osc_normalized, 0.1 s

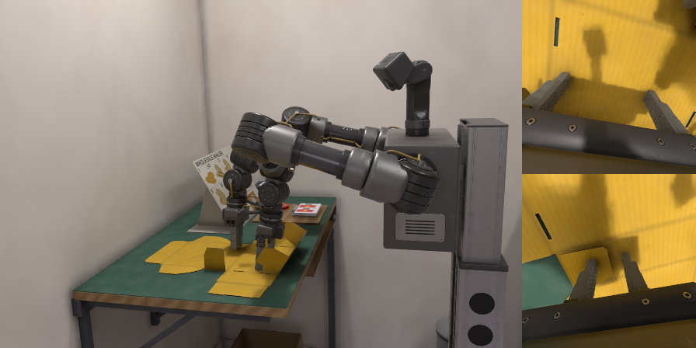R 597 -26 27, 4 11 -99, 3 99 12, 36. L 480 59 16, 18 0 -98, -3 -100 0, 110. Base. Camera 98 1395 553, 27 -94 -20, -96 -27 -4

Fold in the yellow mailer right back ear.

[-0.001, -0.050, 0.118, -0.039, -0.003, -0.001, 0.34, 0.000, 0.000, 0.000, 0.000, 0.000, 0.000, -1.00, 0.000, 0.000, -0.001]
